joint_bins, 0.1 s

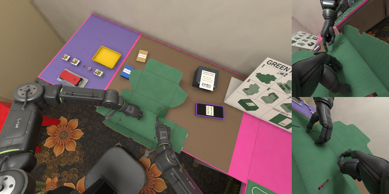R joints 61 38 -87 113 24 -50 55, 492 -7 831, 18 14 -97, 77 59 22, 0, tips 28 65 79, 25 92 102, 4 34 53, -8 31 49, -18 31 46. L joints 62 57 -83 109 85 -44 -21, 457 147 817, -3 -2 -100, -40 92 -1, 49, tips 13 -8 104, 18 -70 105, 3 -70 105, -11 -71 102, -22 -69 93. Torso joints 682. Base. Camera 390 22 1556, 26 18 -95, 64 -77 2

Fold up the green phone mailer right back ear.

127 125 129 127 125 125 130 0 128 128 128 128 128 128 128 128 128 128 128 128 128 128 128 128 128 128 128 128 128 128 163 128 128 128 128 128 128 128 128 128 128 128 128 128 128 128 128 128 128 128
